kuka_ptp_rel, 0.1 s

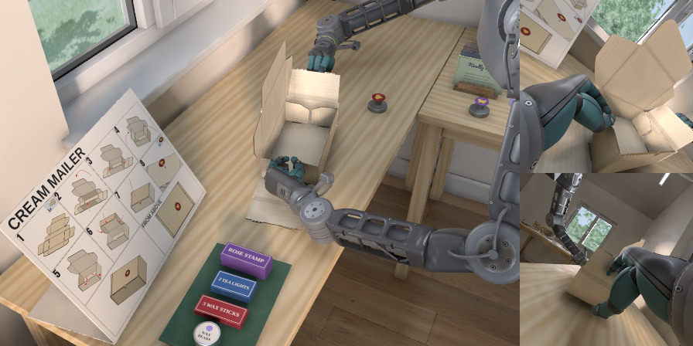R joints 8 54 -34 89 145 -64 -108, 414 -196 93, 6 73 -68, 8 68 73, 46, tips 15 5 124, 15 87 125, 6 44 74, -10 40 66. L joints -1 35 -30 91 135 -29 -31, 455 86 61, -4 -98 -20, -100 6 -5, 0, tips 19 -36 122, 18 -54 122, 7 -44 68, -10 -40 60. Torso joints 370. Base. Camera 319 1049 873, 16 -74 -66, -98 -19 -2

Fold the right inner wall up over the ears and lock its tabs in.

R: PTP_REL {A1 0.04, A2 -0.05, A3 -0.03, A4 0.00, A5 -0.02, A6 0.03, A7 0.01}
R: GRIP(46.4)
L: PTP_REL {A1 0.07, A2 -0.21, A3 0.16, A4 -0.33, A5 -0.02, A6 -0.31, A7 -0.40}
L: GRIP(12.5)
L: SET_ring({ring_x 0.0, ring_y 0.0, ring_z 1.4})
